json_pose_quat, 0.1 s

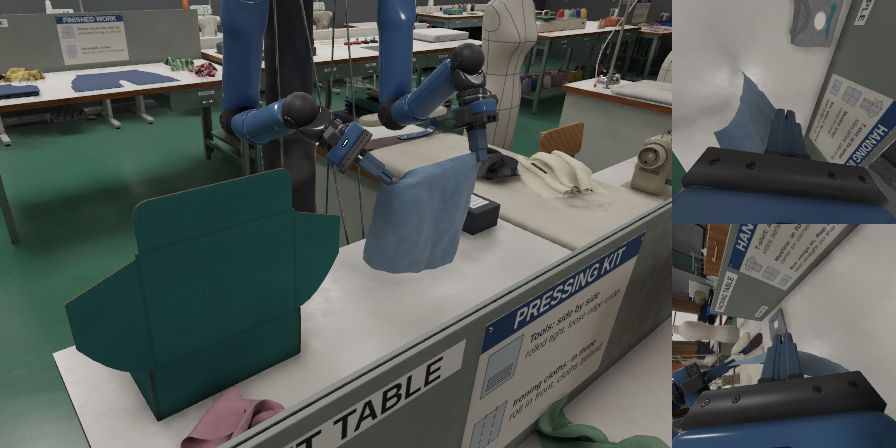R 445 -117 330, 70 49 -51, -2 -71 -71, 2. L 465 153 326, 43 -11 -90, 90 -2 44, 2. Base. Camera 1158 -789 724, -70 54 -46, 60 80 3
{"right": {"position": [0.445, -0.117, 0.330], "rotation": [0.350, -0.856, 0.156, -0.347], "gripper": 0.002}, "left": {"position": [0.465, 0.153, 0.326], "rotation": [0.195, 0.704, 0.673, 0.119], "gripper": 0.002}, "base": [0.000, 0.000, 0.000]}

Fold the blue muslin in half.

{"right": {"position": [0.443, -0.123, 0.329], "rotation": [0.347, -0.857, 0.157, -0.347], "gripper": 0.000}, "left": {"position": [0.480, 0.143, 0.326], "rotation": [0.200, 0.728, 0.646, 0.112], "gripper": 0.000}}
